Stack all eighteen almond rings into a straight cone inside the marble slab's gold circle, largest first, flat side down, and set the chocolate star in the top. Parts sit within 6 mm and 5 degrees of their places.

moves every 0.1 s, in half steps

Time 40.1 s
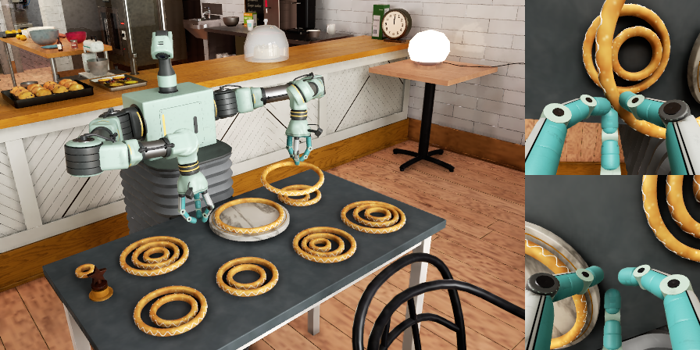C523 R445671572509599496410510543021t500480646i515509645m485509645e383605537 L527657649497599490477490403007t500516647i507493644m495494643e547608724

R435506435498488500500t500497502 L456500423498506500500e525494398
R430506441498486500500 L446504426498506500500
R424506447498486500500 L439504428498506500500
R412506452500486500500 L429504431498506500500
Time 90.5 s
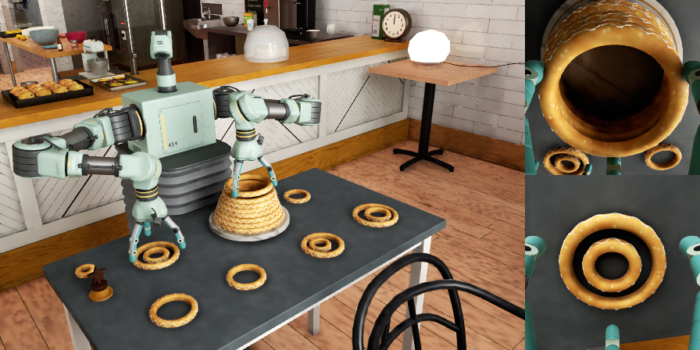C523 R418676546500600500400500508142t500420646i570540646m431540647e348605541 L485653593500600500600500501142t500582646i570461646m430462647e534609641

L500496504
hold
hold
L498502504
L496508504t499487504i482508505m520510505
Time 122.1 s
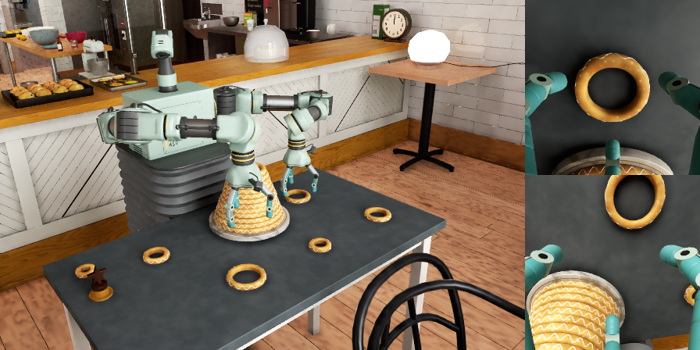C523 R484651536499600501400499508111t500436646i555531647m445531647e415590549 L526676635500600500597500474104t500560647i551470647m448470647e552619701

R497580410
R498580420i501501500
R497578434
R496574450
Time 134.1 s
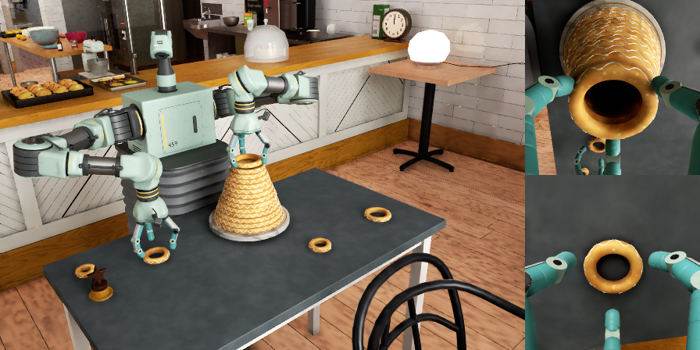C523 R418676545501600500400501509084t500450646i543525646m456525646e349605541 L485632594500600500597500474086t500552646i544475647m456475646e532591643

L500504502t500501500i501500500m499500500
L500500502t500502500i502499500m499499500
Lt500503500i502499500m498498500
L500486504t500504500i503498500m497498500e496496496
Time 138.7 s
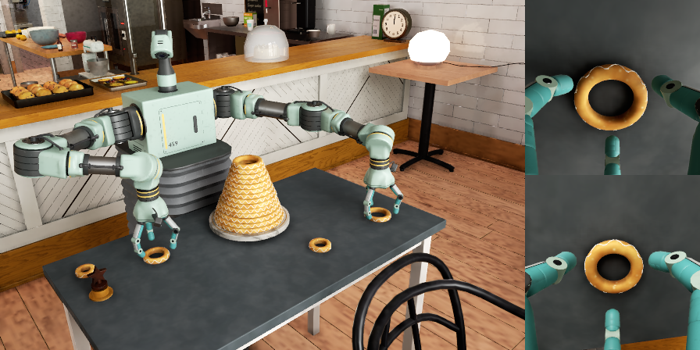C523 R419676545500600500400500509084t500450646i543525646m456525646e349605541 L589681597504600499597496474088t500552647i545474647m455474647e541617652

L496518502t500497500i497502500m503502500
L496508504t500493499i492505499m508505499
Lt500495500i496503500m504503500
L496502504t500495500i501499500m500499500
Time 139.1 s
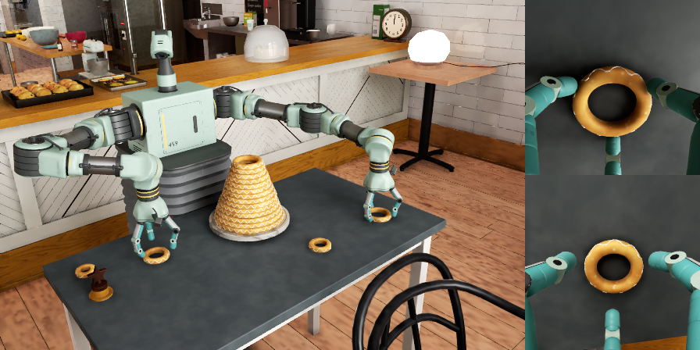C523 R419676545501600500400501509084t500450646i543525646m456525646e349605541 L589683597504600499597496474081t500548646i543476647m457476647e541618652

Lt500497500i495502500m505502500
Lt500493499i489506499m511506499
Lt500489498i483510497m517509497
hold
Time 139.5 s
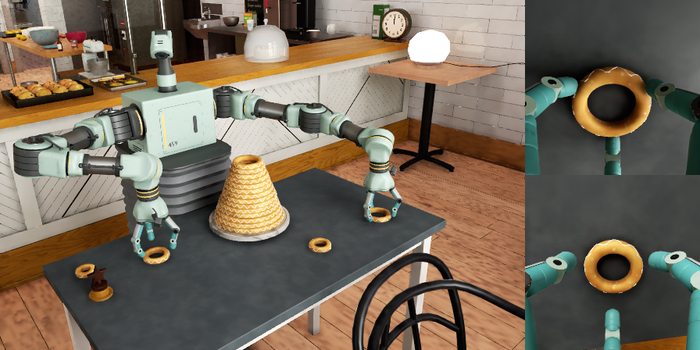C523 R418676545501600500400501509084t500450646i543525646m456525646e349605541 L589683597504600499597496474078t500546646i542477646m459476646e541618651

Lm516509497
L496498506i484508497
L496488506
L494474506
L488452503
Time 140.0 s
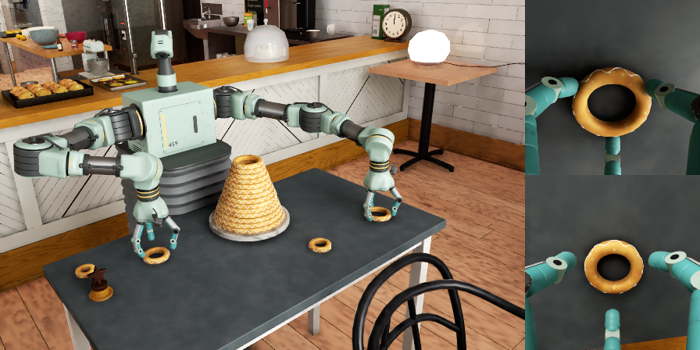C523 R419676545500600500400500509084t500450646i543525646m456525646e349605541 L589682597504600499597496474078t500546646i541477646m459477646e541618652

L476436502
L452424501
L426420501
L406422501e518464549
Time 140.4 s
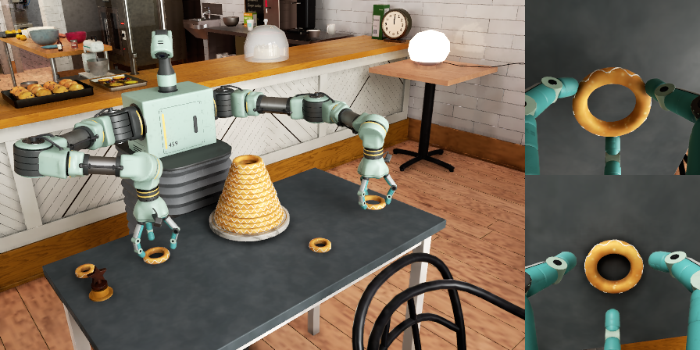C523 R419676545500600500400500509084t500450646i543525646m456525646e349605541 L582670597505600499597495474078t500546646i541477646m459477646e545610660

L394424498
L390426498
L387424496
L388426498
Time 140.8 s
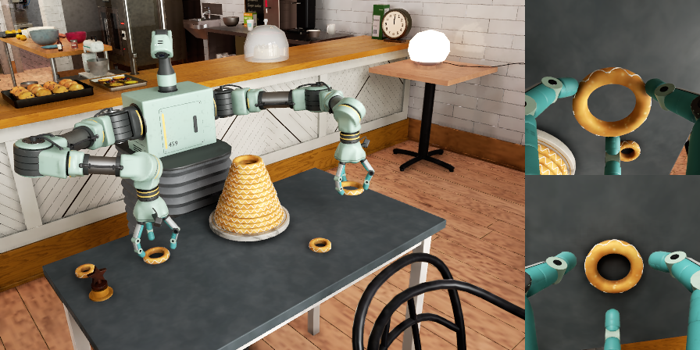C523 R419676545501600500400500509084t500450646i543525646m456525646e349605541 L563657597505600499597495475078t500546646i541477646m459477646e547603667

L387426496
L389426496
L389426496i484507498
L389426496
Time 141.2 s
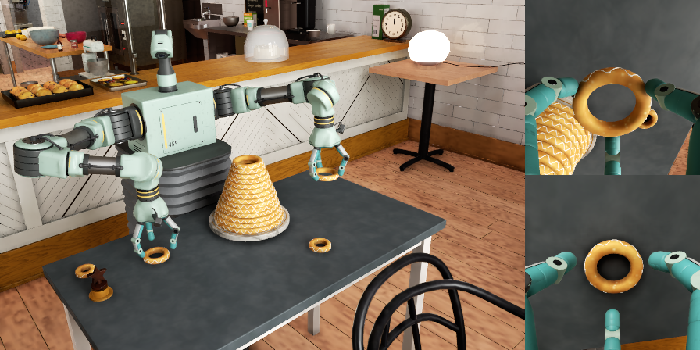C523 R419676545500600500400500509084t500450646i543525646m456525646e349605541 L543644596505600499597495475078t500546646i541477646m459477646e545596666

L390428498
L388428498
L386432498
L385438496
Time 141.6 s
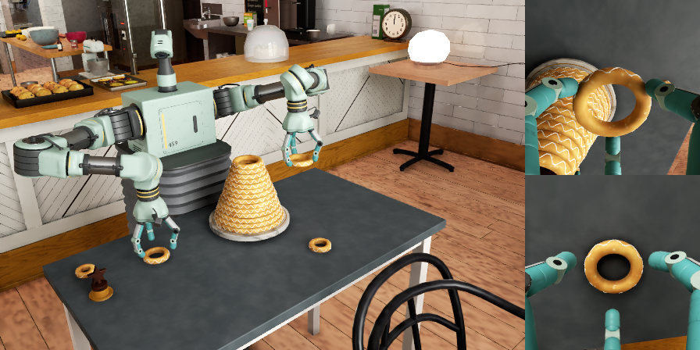C523 R419676545500600500400500509084t500450646i543525646m456525646e349605541 L523631595505600499597495474078t500546646i541476647m459477646e541588661

L385444496
L392454498
L398466499
L404482499
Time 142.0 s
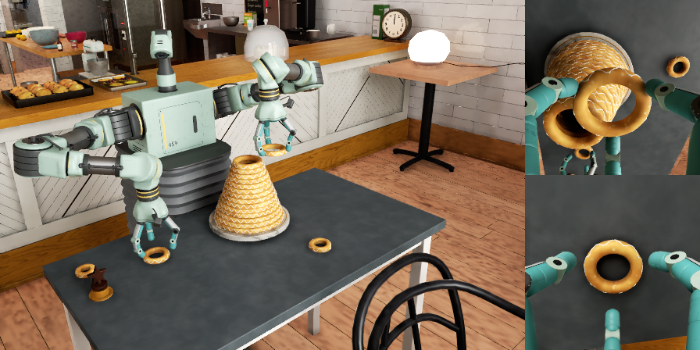C523 R418676545501600500400501509084t500450646i543525646m456525646e349605541 L502623594505600499597495474078t500546646i541476647m459477646e535582653

L406494499
L416512500e474520448
L430524501e478530451
L456530501i484507497m516507497
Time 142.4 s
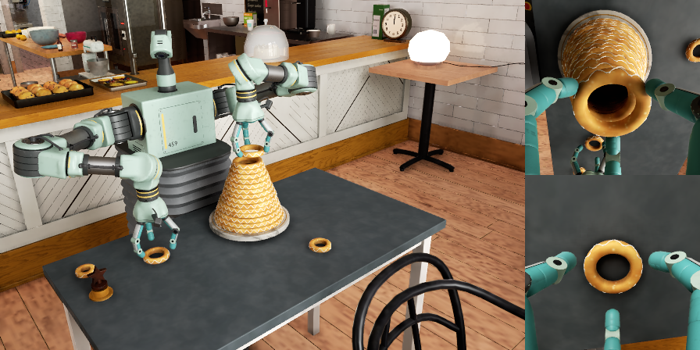C523 R418676545501600500400501509084t500450646i543525646m456525646e349605541 L487624594505600499597495474078t500546646i541476647m459477646e530584644

L478526502
hold
R500496504 L498506504
hold
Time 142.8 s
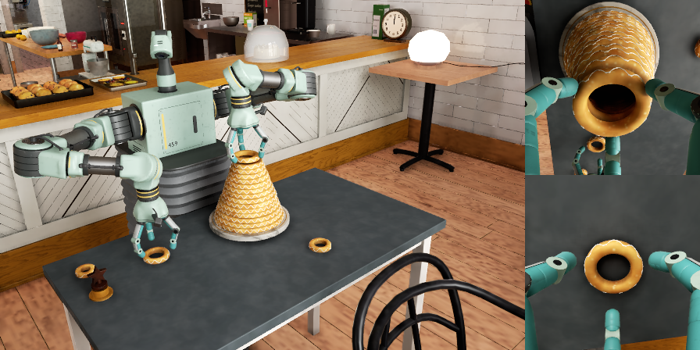C523 R419676545501600500400500509084t500450646i543525646m456525646e349605541 L484628594504600499597495474078t500546646i541476647m459476646e530587642

hold
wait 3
L502498504
L504498502
L504498502
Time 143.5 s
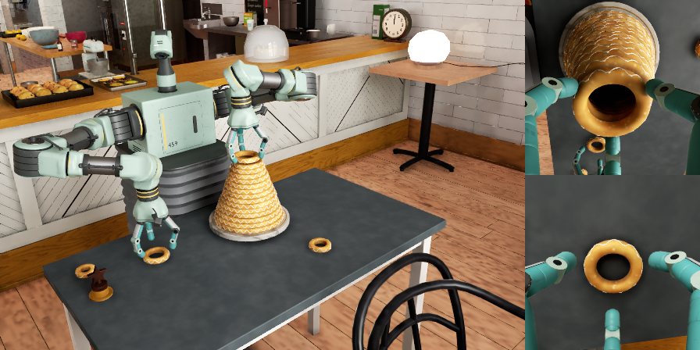C523 R418676545501600500400501509084t500450646i543525646m456525646e349605541 L484628594504600499597496474078t500546646i541476647m459476646e530587642

hold
hold
hold
R498514502m501500500 L502500504
R498530502500498502500t500501500i499499500m501499500 L502504504t500492499i488505498m512506498
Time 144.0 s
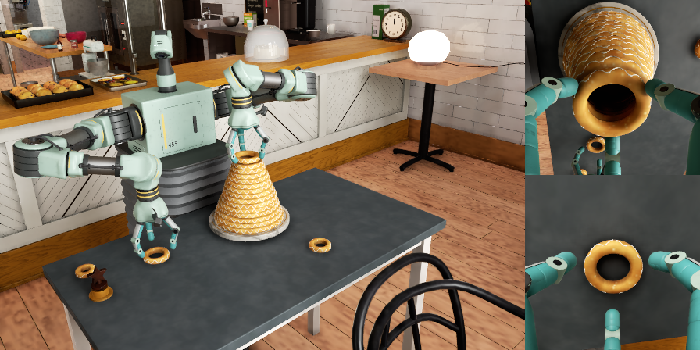C523 R418677545501600500400501509084t500450646i543525646m457525646e349605541 L485628594504600499597496474078t500546646i541476647m459476646e530587642

R498536502t500505500i494497500m506497500 L502506504t500497500i496502500m504502500
R500530504t500503500i497498500m503498500 Lt500501500i501500500m499500500
R500518502t500503500i496498500m504498500 Lt500502500i502499500m498499500
Rt500507499i492495499m508495499 Lt500503500i502499500m498499500
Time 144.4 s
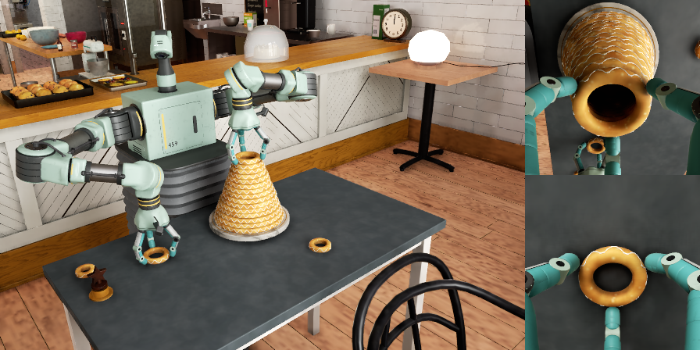C523 R418683545500600500400500508076t500454646i540523646m460523647e350608540 L485629594504600499597495474082t500548646i543476647m457476646e530588642

R500502502t500505500i496498500m504497500 Lt500504500i503498500m497498500
Rt500501500i500501500m499500500 Lt500508500i506496500m494496500
Rt500503500i495497500m505497500 Li504497500m495497500
Rt500508499i489493498m512494498 Lt500504500m497498500
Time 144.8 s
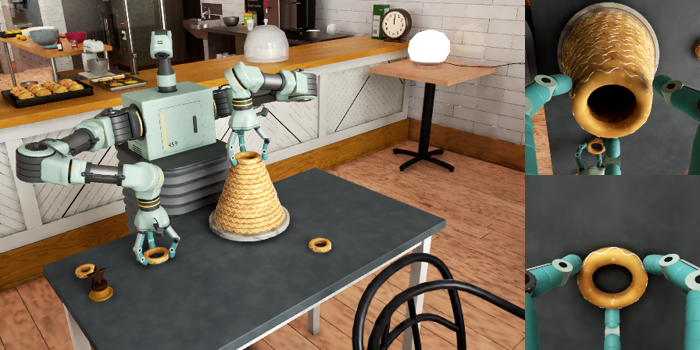C523 R418684545500600500400500508071t500457646i537522646m462522646e350609540 L485629594504600499597496474094t500555646i548472647m452472647e530588642

Rt500511498i485491496m516491496
Rt500511498
Ri486492497
Rm514493497 L500496504
R500488504 L500486504498502498500
R500474504 L500474502498504498500
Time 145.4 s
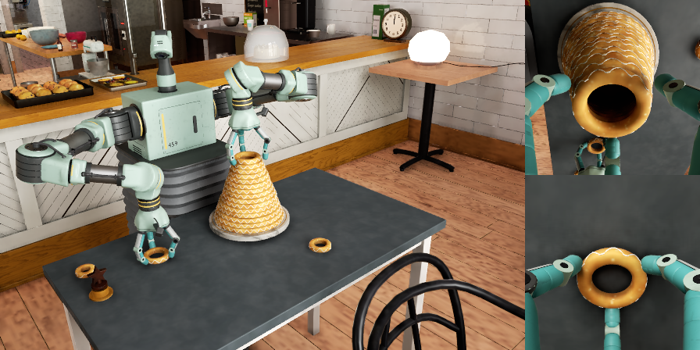C523 R418683545500600500400500508068t500458646i536520646m464521646e350609540 L485629594505600499596495474096t500556646i548472647m451472647e530588642

R507452508 L508458497500508500500
R515434513 L517450491500510500500
R532418526498500500500 L536454475500512500500
R549408539 L555468462500512500500t500495500i497502500m504502500
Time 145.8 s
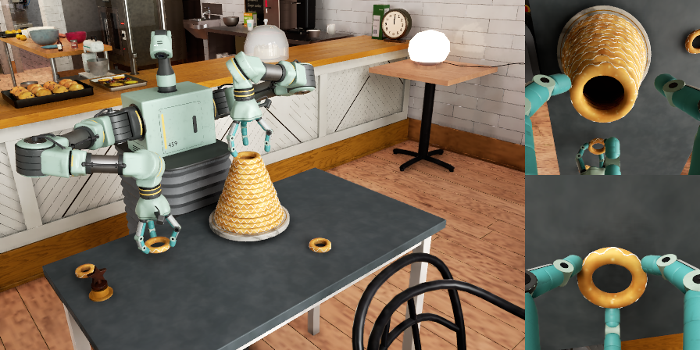C523 R421673547500600500400500508068t500458646i536520646m464521646e352604540 L488621591505600498595495469096t500556646i548472647m451472647e529581644

R564406550 L563488457500512500500t500494500i491505500m510506500
R572408555 L563504457498512500500m509505500
R576410559 L561524457498512498500t500495500i496503500m504503500
R577410561 L563540455498512498500t500496500i498502500m502501500
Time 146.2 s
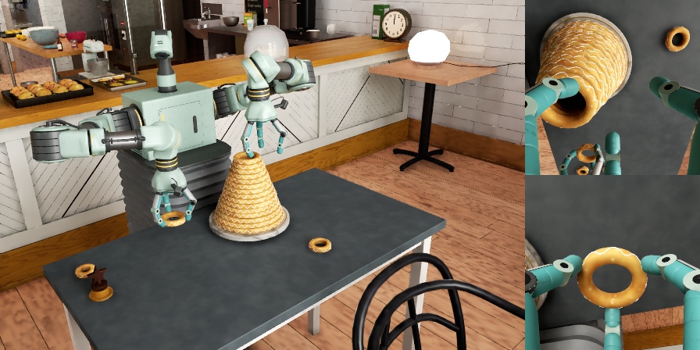C523 R433657556500600499400500508068t500458646i536520646m464521646e365594539 L499621583504600498592495461079t500550646i540476647m460477647e528580644

R575408561 L565558453500514498500t500496500
R574408559 L569574451500514498500i494503499m506503499
R575410561 L567586451498512500500t500498500i499500500m501500500
R577412561 L567592453498512500500
